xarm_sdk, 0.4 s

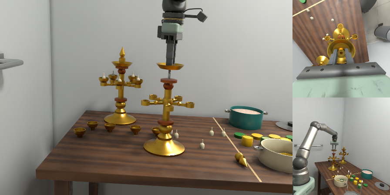R 580 -89 289, 0 0 -100, -51 86 0, 24. Base. Camera -4 566 376, 71 -67 -23, -68 -73 5
arm.set_servo_cartesian([579.9, -88.7, 289.0, 179.9, -0.2, -149.0])
arm.set_gripper_position(182)
base.move(0.0, 0.0, 0.0)

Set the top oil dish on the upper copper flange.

arm.set_servo_cartesian([580.0, -88.4, 280.5, 179.9, -0.1, -149.0])
arm.set_gripper_position(0)
